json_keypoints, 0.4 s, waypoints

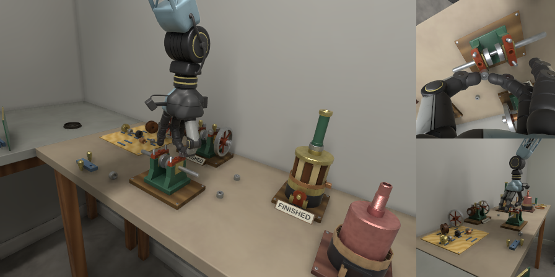R 596 -179 978, 0 0 -100, 60 80 0, 12, tips 0 -20 158, 30 95 176, 0 15 161, -30 94 176. Base. Camera 68 -464 1253, 87 35 -36, 40 -91 9
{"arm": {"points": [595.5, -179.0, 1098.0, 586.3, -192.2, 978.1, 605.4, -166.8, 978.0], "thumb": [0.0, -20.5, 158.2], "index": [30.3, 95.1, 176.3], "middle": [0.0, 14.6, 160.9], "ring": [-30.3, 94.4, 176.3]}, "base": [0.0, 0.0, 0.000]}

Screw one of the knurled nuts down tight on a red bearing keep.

{"arm": {"points": [603.5, -181.5, 1096.8, 587.0, -184.0, 977.5, 606.8, -181.2, 976.4], "thumb": [0.0, -18.0, 155.8], "index": [30.3, 95.9, 175.8], "middle": [0.0, 6.1, 156.1], "ring": [-30.3, 94.5, 176.2]}, "base": [0.2, 0.0, 0.001]}
